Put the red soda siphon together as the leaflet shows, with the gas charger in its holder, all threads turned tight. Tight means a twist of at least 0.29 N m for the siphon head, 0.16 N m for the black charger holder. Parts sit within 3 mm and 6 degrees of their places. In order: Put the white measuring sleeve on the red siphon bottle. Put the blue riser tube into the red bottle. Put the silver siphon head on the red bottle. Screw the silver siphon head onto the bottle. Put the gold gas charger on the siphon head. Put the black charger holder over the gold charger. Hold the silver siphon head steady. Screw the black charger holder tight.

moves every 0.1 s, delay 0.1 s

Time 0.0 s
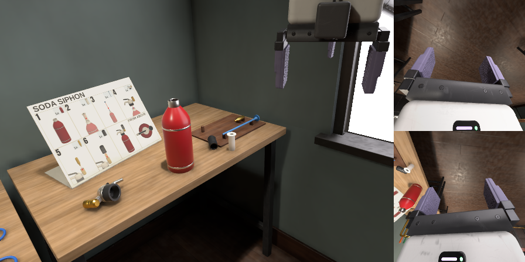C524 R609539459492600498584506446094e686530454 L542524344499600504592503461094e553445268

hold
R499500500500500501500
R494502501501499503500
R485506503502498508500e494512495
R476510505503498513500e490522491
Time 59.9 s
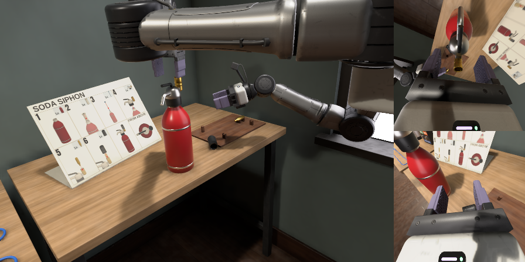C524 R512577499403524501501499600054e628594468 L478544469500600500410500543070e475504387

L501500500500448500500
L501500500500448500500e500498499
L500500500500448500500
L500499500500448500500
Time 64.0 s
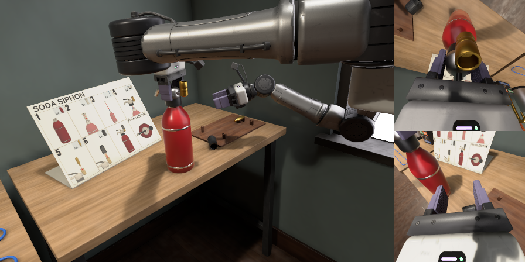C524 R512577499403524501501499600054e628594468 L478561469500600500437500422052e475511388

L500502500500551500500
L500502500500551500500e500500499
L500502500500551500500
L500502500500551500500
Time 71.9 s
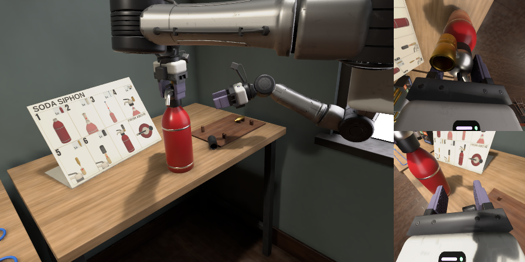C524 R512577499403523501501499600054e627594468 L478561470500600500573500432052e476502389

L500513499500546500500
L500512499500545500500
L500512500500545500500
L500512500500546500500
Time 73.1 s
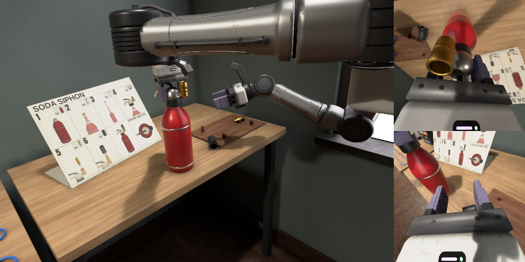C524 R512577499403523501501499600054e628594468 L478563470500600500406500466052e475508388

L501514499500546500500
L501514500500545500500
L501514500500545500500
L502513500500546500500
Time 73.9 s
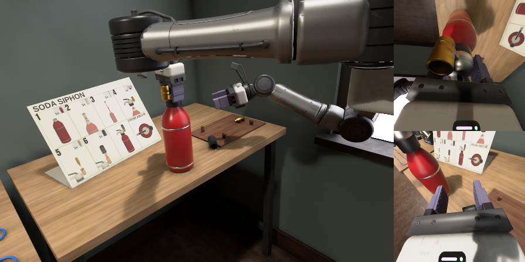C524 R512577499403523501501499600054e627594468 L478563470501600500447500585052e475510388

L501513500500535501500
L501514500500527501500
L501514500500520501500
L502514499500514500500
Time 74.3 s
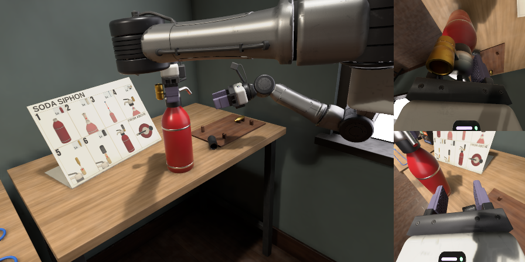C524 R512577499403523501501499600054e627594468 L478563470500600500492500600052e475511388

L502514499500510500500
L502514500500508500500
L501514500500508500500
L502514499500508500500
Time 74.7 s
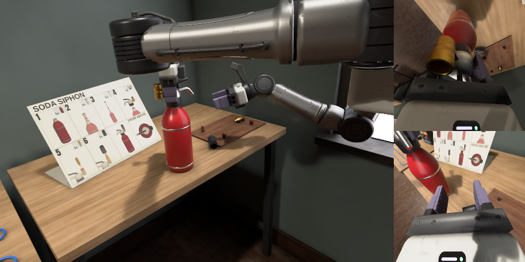C524 R512577499403523501501499600054e627594468 L478563470500600500507500600052e475511388

L502514499500508500500
L502514500500508500500
L502514500500509500500
L502515499500509500500
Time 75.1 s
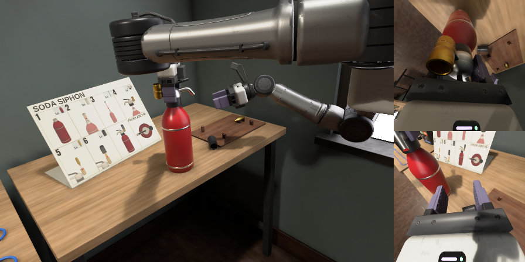C524 R512577499403523501501499600054e627594468 L478563470500600500518500598052e475511388

L502514499500508500500
L502514500500507500500
L502515500500506500500
L503515499500505500500
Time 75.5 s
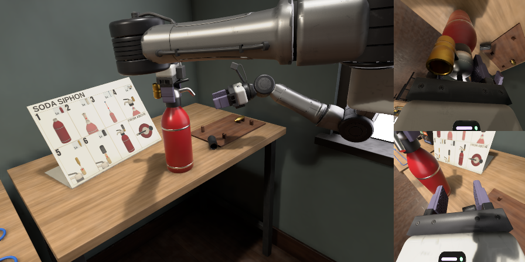C524 R512577499403523501501499600054e627594468 L478563470500600500527500596052e475511388

L503515499500504500500
L504514500500504500500
L504514499500504500500
L504515499500504500500
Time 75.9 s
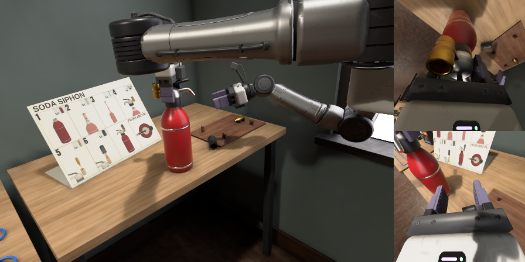C524 R512577499403523501501499600054e627594468 L477563470500600500530500595052e475511388

L504515499500505500500
L504515499500505499500
L504515499499505499500
L504515499499505500500
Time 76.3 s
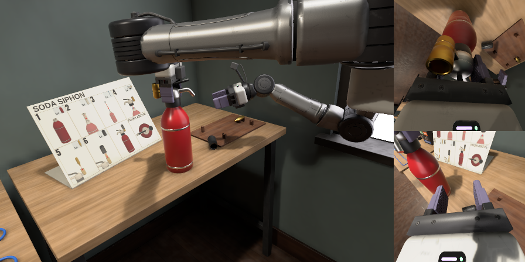C524 R512577499403523501501499600054e627594468 L477563470500600500533500594052e475511388

L504515499500505500500
L504515499499505499500
L504515499499505499500
L504515499499505500500
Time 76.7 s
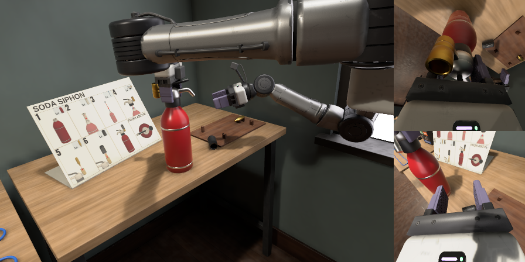C524 R512577499403523501501499600054e627594468 L477563470500600500537500593052e475511388

L505515499499505500500
L505516498499505499500
L505516498499504499500
L505515498499507499500
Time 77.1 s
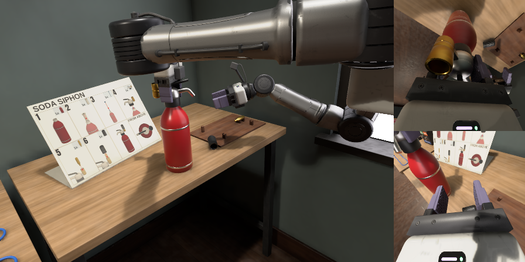C524 R511576499403523501501499600054e627594468 L477563470500600500540500591052e475511388

L503501499500500500500
hold
hold
hold
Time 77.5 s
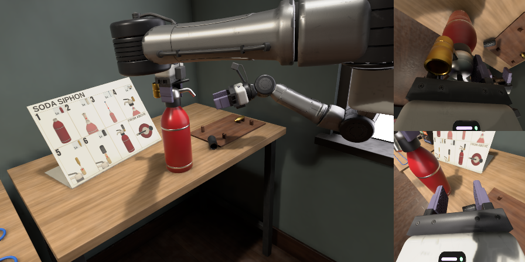C524 R512577499403524501501499600054e627594468 L478563470499600500541500591051e475511388

hold
hold
L501502500500500499519
hold
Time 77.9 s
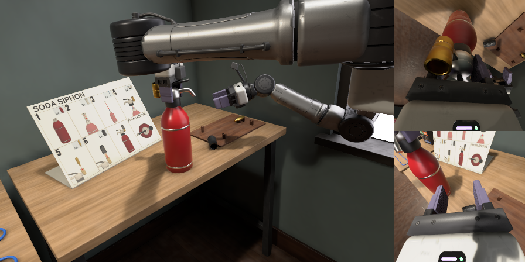C524 R512577499403524501501499600054e627594468 L478563470499600500541500591051e475511388

hold
hold
L500500500
hold
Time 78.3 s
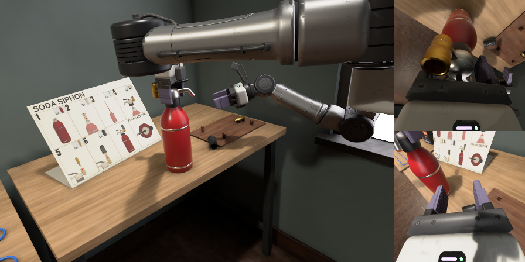C524 R512577499403524501501499600054e627594468 L478563470500600500541500591070e475512388

hold
hold
L500496500
L500489500
L500480500
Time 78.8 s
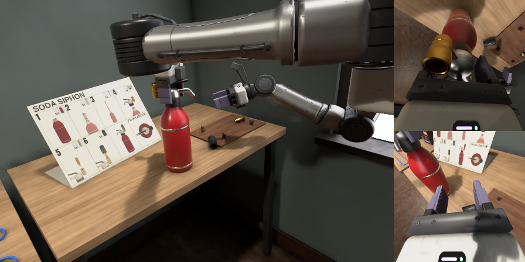C524 R512577499403524501501499600054e627594468 L478562470500600500541500591070e475511388

L500472500
L500467500
L499466499
L496468493e498480494
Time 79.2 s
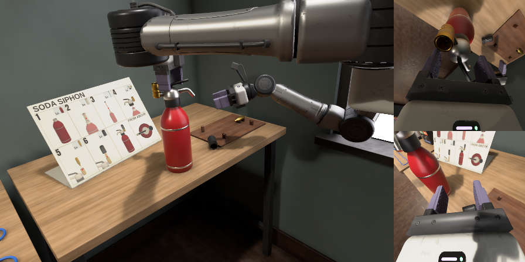C524 R512577499403524501501499600054e627594468 L478551470500600500541500591070e475506388

L493473483
L486479469
L481485458
L479488452
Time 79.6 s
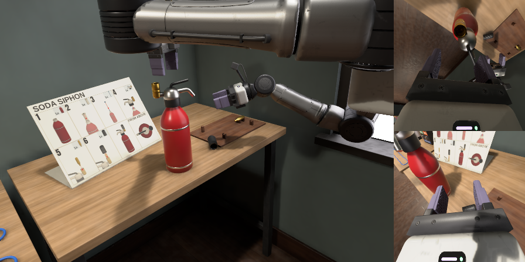C524 R512577499403524501501499600054e627595468 L474539462500600500541500591070e473499381

L479488451500500500500
L478489451e493495452
L478491451
L478493453
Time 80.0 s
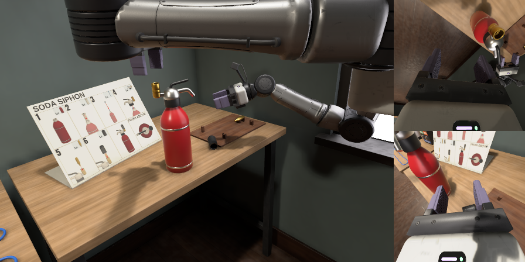C524 R512577499403524501501499600054e627594468 L466534441500600501541500591070e469498359

L479496457
L487498474
L496500492
hold
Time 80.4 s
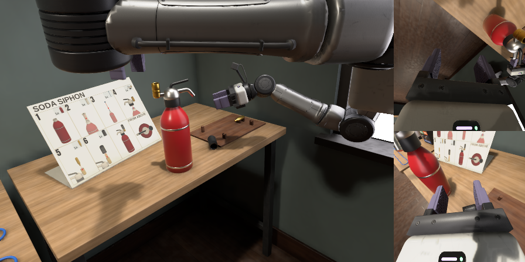C524 R512577499403524501501499600054e628594468 L458531423500600501541500591070e469499343

hold
hold
R499503502501500498500
R497509509505500494500e495499504
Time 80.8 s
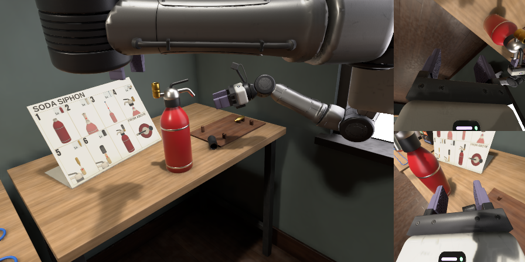C524 R512577499403524501501499600054e628594468 L458532423500600500541500591070e469499343

R496518519510500489500e490496508
R495527527515499483500e486493512
R497534536518498477500e481490516
R501538544520497472500e477487519
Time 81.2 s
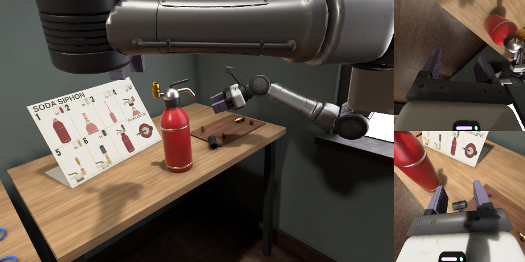C524 R510584506408538505499484599054e624592471 L458532423500600500541500591070e469499343

R507539551521496467500e475483522
R515536554520495463500e473480523
R524531555517494460500e472477523
R532523552514494458500e472475523
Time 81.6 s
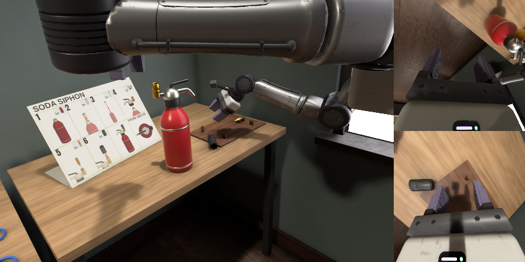C524 R513601528434573518478459589054e613585480 L458532423500600500541500591070e469499343

R537514547510494458500e474473522
R539506541506494460500e475473520
R539498533502494463500e478473518
R536493524499496468500e482476515
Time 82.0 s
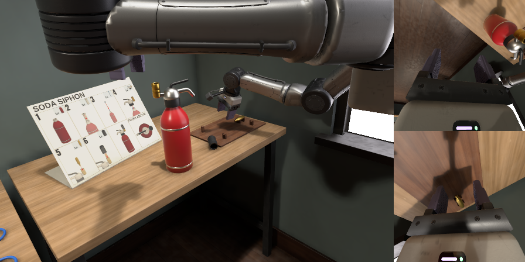C524 R527608549484595528446468578054e601574490 L458532423500600500541500591070e469499343

R531489518498497473500e485479512
R524489512497498479500e488483509
R515491507498499486500e491487506
R508495503499499492500
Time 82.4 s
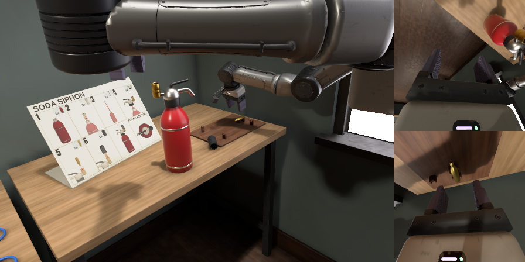C524 R541604558522594526434495575054e595565495 L458532423500600500541500591070e469499343

hold
hold
hold
R501505501500500500480
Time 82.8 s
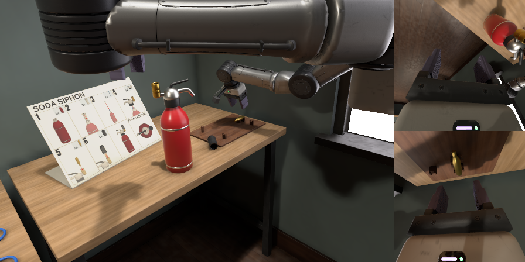C524 R543603559529592526433500574054e594563496 L458532423500600500541500591070e469499343

R503512502
R505521503
R505526504
R505524504500500501500
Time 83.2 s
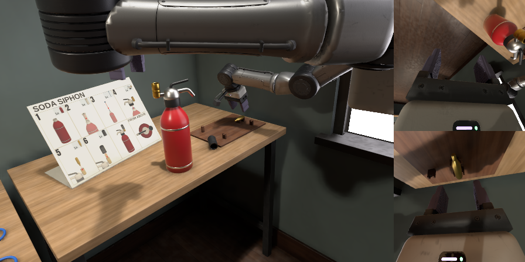C524 R544608560529592526433500574054e594563496 L458532423500600500541500591070e469499343

R504520504
R503514503
R501507501500500500476
R500503501
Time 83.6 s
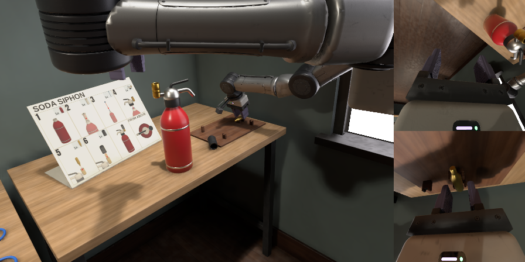C524 R546617561528593525433500574034e594563496 L458532423500600500541500591070e469499343

R500502501
hold
hold
R500496499
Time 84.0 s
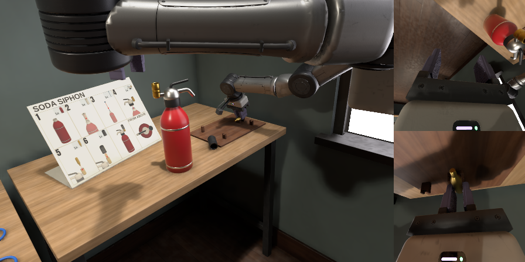C524 R546618562528593525433500574017e593563496 L458532423500600500541500591070e469499343

R500489499500500500490
R500479500
R498470498501499500500
R491463491505495501500
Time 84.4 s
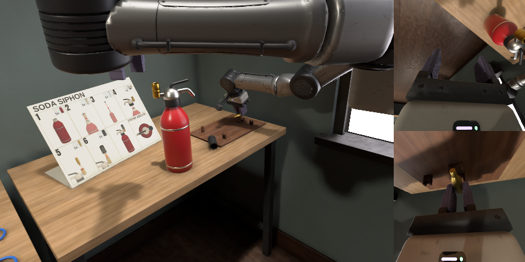C524 R546611561528593526433499574017e595564496 L458532423500600500541500591070e469499343

R484460483508491502500
R479458477510489503500
R475457474512488503500
R473457473513487503500
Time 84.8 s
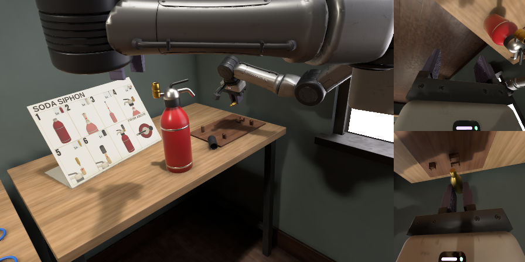C524 R539593553519589541424488563017e598569493 L458532423500600500541500591070e469499343

R473458472514486502500
R472458471514486502500
R472459470514487502500e491500492
R471460470515486502500
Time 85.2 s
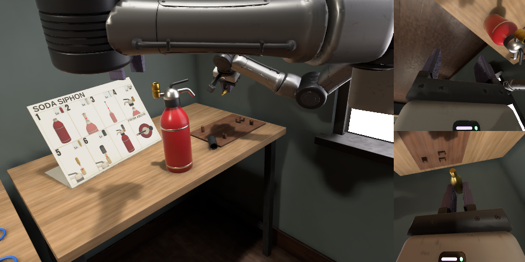C524 R527575540505579561413473542017e597571490 L458532423500600500541500591070e469499343

R471462470516486501500
R471463470517487501500
R471465469517488501500
R471468468517488500500
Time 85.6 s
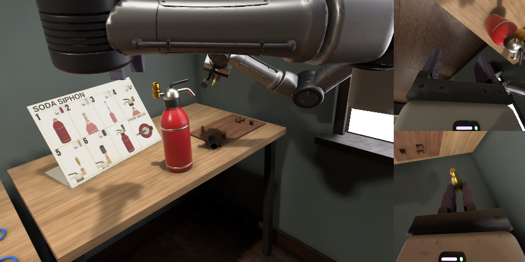C524 R515558526490562578408464516017e592569488 L458532423500600500541500591070e469499343

R471470468517488500500
R471472468518488500500
R471473468518489500500
R471475468518490499500
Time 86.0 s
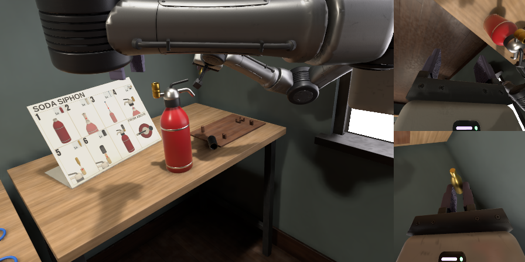C524 R502545512474539589408463490017e586565487 L458532423500600500541500591070e469499343

R471478467519490499500
R471480467519491499500
R472482467519491499500
R472484467519492499500
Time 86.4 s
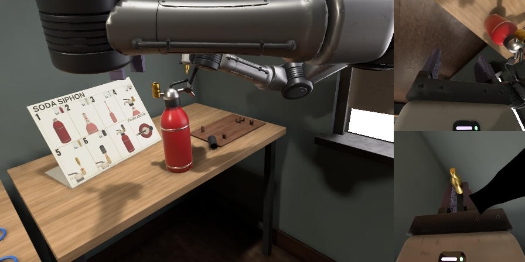C524 R490535497462513592410470467017e579559484 L458532423500600500541500591070e469499343

R472486466520493500500
R471488465520493500500
R471491465520493499500
R472493466520494499500
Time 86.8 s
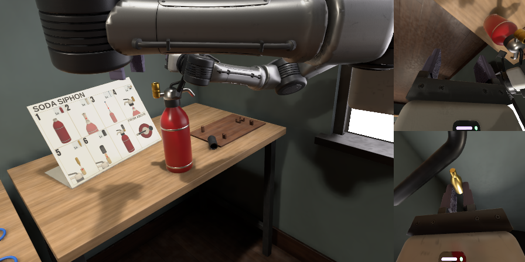C524 R478530481453486587415483451017e572554479 L458532423500600500541500591070e469499343

R474496467520495500500
R479501472516496500500
R484508479511497500500
R492511489506498500500
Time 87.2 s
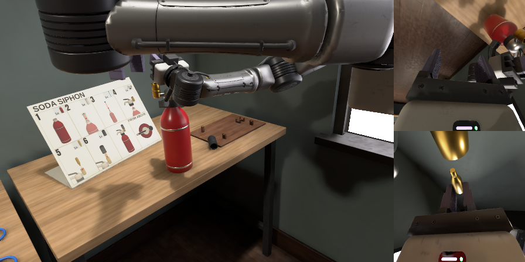C524 R468529468447464577418497443017e565549472 L458532423500600500541500591070e469499343

R498512497
R500508501
hold
hold
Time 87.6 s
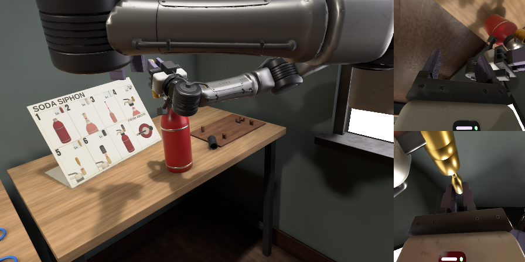C524 R466533466446461575419499441017e564550469 L458532423500600500541500591070e469499343

R500502500499500499500
R501504500499500498500
R501507500499500498500
R500509501
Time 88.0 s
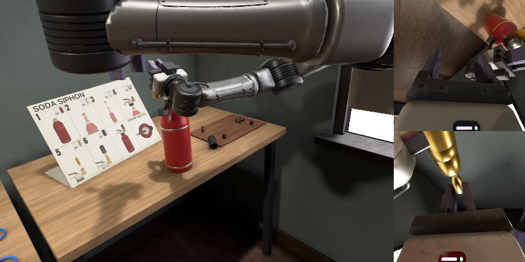C524 R466534466446463575419500441017e564550469 L458532423500600500541500591070e469499343

R500511501
R500512500
R500511499
R500509500
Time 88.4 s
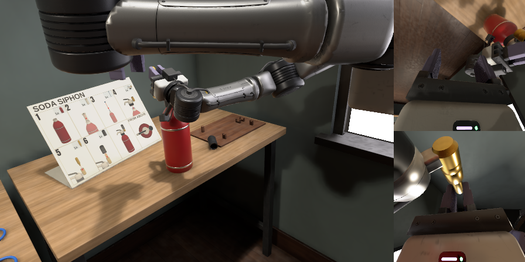C524 R466539467446463575419500441017e565552468 L458532423500600500541500591070e469499343

R500506500
R500504500
hold
hold
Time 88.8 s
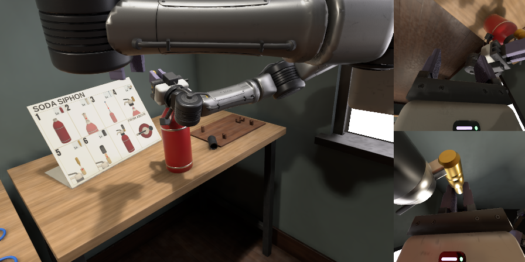C524 R467542466445463575419500441017e565553467 L458532423500600500541500591070e469499343

hold
R500500500500500500525
hold
hold
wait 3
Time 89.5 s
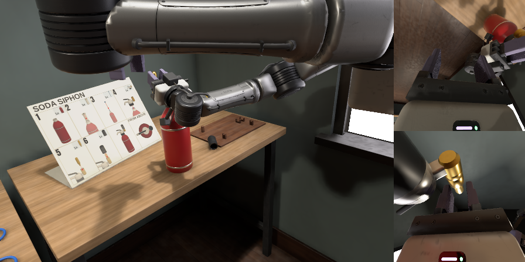C524 R466542466445463575419500441033e565553467 L458532423500600500541500591070e469499343

hold
hold
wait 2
R503499495
R509498489500500500522
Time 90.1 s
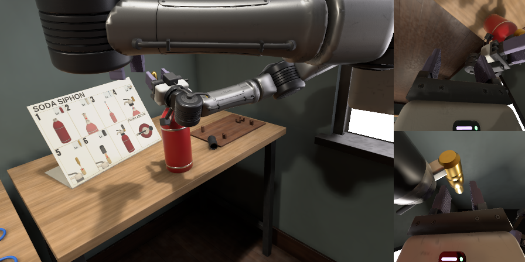C524 R467542466445463575419500441042e565553467 L458532423500600500541500591070e469499343

R519499483499500499500
R529500481498500499500
R540505487497500499500e520517517
R549509494495500498500
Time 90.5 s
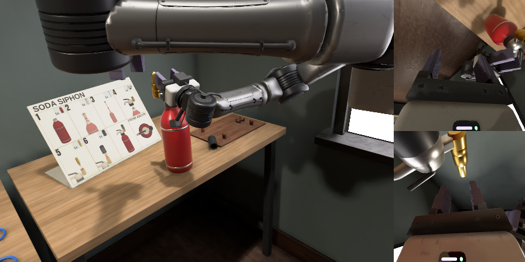C524 R477541459445466576419500441042e569557469 L458532423500600500541500591070e469499343

R553514500492501497500
R553517504489501496500
R549522508486501495500e540533507
R544525513484502494500e542535499
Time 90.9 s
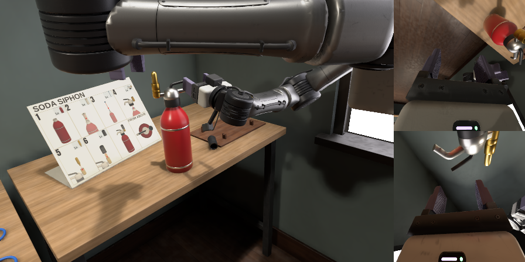C524 R499548460443480580419497441064e582567478 L458532423500600500541500591070e469499343

R536528516481502494500e540533492
R528529519480502493500e535527490
R520529521480503493500
R515528521480503493500
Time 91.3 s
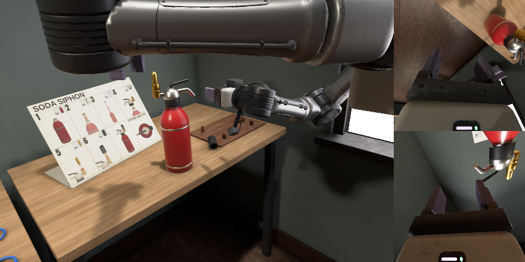C524 R513560467444509583417489445064e599581476 L458532423500600500541500591070e469499343

R510528522479503492500
R507528522479504492500
R504528521480504492500
R502528521480504492500
